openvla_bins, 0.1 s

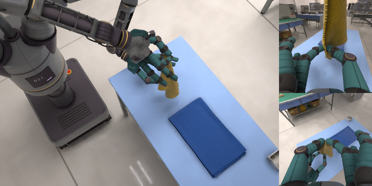R 132 -178 1304, 82 21 54, 1 93 -38, 1, tips 0 -17 232, 37 128 230, 0 13 234, -37 128 230. L 135 -90 1600, 83 56 -7, -55 78 -29, 2, tips 0 18 233, 37 -129 230, 0 -12 236, -37 -129 230. Camera 2396, -5 -37 -93

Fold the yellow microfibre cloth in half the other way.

127 128 127 128 128 128 0 128 128 128 128 128 128 128 128 128 128 128 128 129 126 127 130 129 128 0 128 128 128 128 128 128 128 128 128 128 128 128
